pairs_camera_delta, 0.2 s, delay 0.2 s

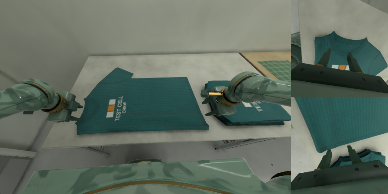R 301 56 477, -2 41 91, -5 -91 41, 50. L -322 76 464, -2 40 92, -5 -92 40, 51. Base. Head -3 54. Camera 504, 0 -58 -81

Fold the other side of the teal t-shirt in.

R: position x=-3 y=-44 z=+34 rotation rx=-4.4 ry=+0.3 rz=-0.2 | L: position x=-2 y=-46 z=+35 rotation rx=-4.4 ry=+0.1 rz=+0.0 | base forward=+0 left=+0 turn_left=+0.0
